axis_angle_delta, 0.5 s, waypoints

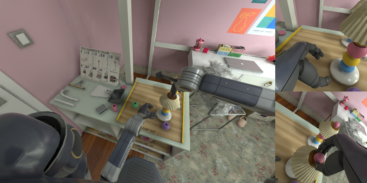R 491 -47 257, 0 1 -100, 99 -10 0, 21, tips 15 28 124, 24 64 126, 6 65 125, -9 41 57, -21 40 52. L 442 38 87, 39 -55 -74, -87 -49 -8, 58, tips 15 -10 124, 23 -83 126, 6 -83 125, -10 -40 66, -21 -39 59. Base. Camera 94 36 679, 63 20 -75, 31 -95 1

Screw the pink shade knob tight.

right position: 0.0 0.0 0.0; rotation: -0.99 0.04 0.13 0.6; gripper: 2.7; thumb: 0.0 -0.3 0.0; index: 0.0 0.4 0.0; middle: 0.0 0.4 0.0; ring: 0.0 -0.1 0.0; little: 0.0 0.0 0.0
left position: 0.0 0.0 0.0; gripper: 5.8; thumb: 0.0 0.0 0.0; index: 0.0 0.1 0.0; middle: 0.0 0.1 0.0; ring: 0.0 0.0 0.0; little: 0.1 0.0 0.0
base: 0.0 0.0 0.0
